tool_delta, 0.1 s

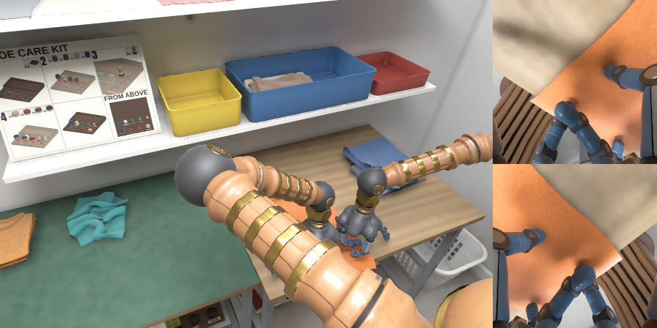R 358 894 636, -2 99 -11, 33 -10 -94, 63, tips 0 -71 178, 139 0 161, 0 12 179, 21 0 142. L 227 894 590, 8 99 -7, -33 10 94, 63, tips 0 71 179, 139 0 161, 0 -12 179, 20 0 143. Base. Camera 920, 0 64 77, 100 -1 0

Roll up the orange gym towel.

R501519503499500500499t500501500i500500500m500500500r499500501 L501481504501500500499t500499500i501500500m500500500r500500500 B500500500
